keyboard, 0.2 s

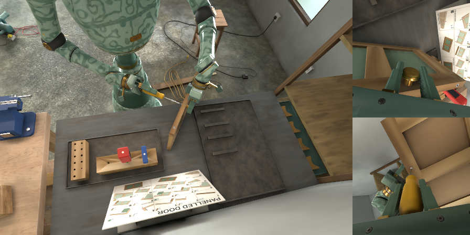R -20 728 462, 92 1 -39, 9 97 22, 31. L 146 730 394, -14 91 -40, -34 -42 -84, 30. Base. Camera 961, 10 90 43, 99 -11 0

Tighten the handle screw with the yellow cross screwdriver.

R> d6 r1 s3 i10 l4 x10 L> x29
